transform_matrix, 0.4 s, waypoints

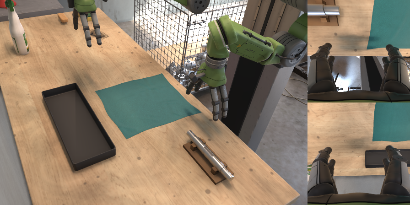R 604 -229 204, 0 0 -100, 0 100 0, 126, tips 18 -74 147, 18 74 147, -18 74 147, -18 -74 147. L 344 174 88, 0 0 -100, 0 -100 0, 126, tips 18 74 147, 18 -74 147, -18 -74 147, -18 74 147. Base. Camera 875 680 661, -41 -65 -64, -87 50 6
right matrix: -1.000 0.000 0.001 0.604 0.000 1.000 -0.001 -0.229 -0.001 -0.001 -1.000 0.204; gripper: 0.126; thumb: 0.018 -0.074 0.147; index: 0.018 0.074 0.147; middle: -0.018 0.074 0.147; ring: -0.018 -0.074 0.147
left matrix: 1.000 0.000 0.002 0.344 0.000 -1.000 -0.002 0.174 0.002 0.002 -1.000 0.088; gripper: 0.126; thumb: 0.018 0.074 0.147; index: 0.018 -0.074 0.147; middle: -0.018 -0.074 0.147; ring: -0.018 0.074 0.147
base: 0.000 0.000 0.000

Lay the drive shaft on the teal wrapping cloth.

right matrix: -1.000 0.000 -0.003 0.609 0.000 1.000 0.000 -0.231 0.003 0.000 -1.000 0.202
left matrix: 1.000 0.000 -0.002 0.349 0.000 -1.000 0.000 0.172 -0.002 0.000 -1.000 0.087
